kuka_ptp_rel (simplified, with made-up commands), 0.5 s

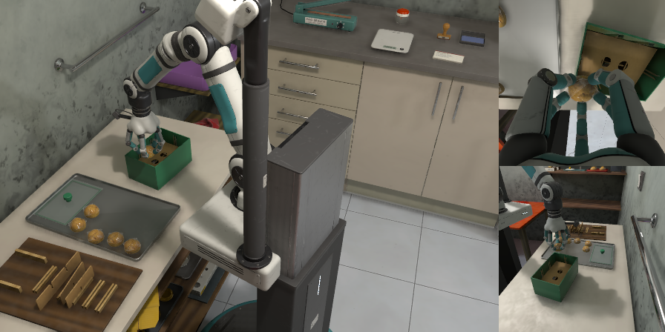R joints 8 22 111 -2 45 121, 555 -72 166, 3 -3 -100, -61 -79 1, 41, tips 0 -29 147, 28 -9 147, 17 23 147, -17 23 146, -28 -9 146. Torso joints 648. Base. Camera -548 921 1223, 45 -65 -62, -82 -57 0

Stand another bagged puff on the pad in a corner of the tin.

PTP_REL {A1 9.22, A2 7.16, A3 -10.55, A4 -1.05, A5 0.79, A6 -5.07}
GRIP(26.1)
